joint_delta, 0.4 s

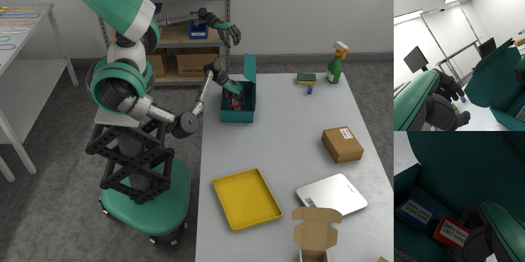R joints 57 1 -69 90 10 -94 71, 487 117 823, 0 -1 -100, 100 -4 0, 28, tips 15 18 125, 16 77 126, 6 45 62, -10 42 56, -22 42 51. L joints -23 61 38 108 -56 47 130, 476 377 977, 41 -44 -80, -70 40 -59, 28, tips 15 -25 125, 21 -68 125, 4 -68 126, -13 -69 121, -27 -71 109. Torso joints 226. Base. Camera 440 -1217 1917, -8 71 -70, 100 5 -6

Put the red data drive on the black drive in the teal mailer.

R488503481439491575510485t501509499i500491499m500500500r500500500l500500500 L500500500500500500500499r500499500l500500500 B500500500
